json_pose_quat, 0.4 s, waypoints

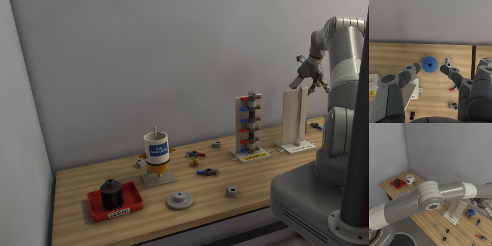R 675 -548 200, 37 -8 -93, -20 -98 0, 48, tips 0 -37 176, 30 119 162, 0 35 178, -30 125 157. Camera -330 645 642, 82 -44 -36, -49 -87 -6
{"arm": {"position": [0.675, -0.548, 0.200], "rotation": [0.022, 0.976, -0.100, 0.192], "gripper": 0.048, "thumb": [0.000, -0.037, 0.176], "index": [0.030, 0.119, 0.162], "middle": [0.000, 0.035, 0.178], "ring": [-0.030, 0.125, 0.157]}}

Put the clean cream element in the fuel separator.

{"arm": {"position": [0.675, -0.547, 0.134], "rotation": [0.023, 0.976, -0.101, 0.194], "thumb": [0.000, -0.035, 0.176], "index": [0.030, 0.124, 0.157], "middle": [0.000, 0.033, 0.178]}}
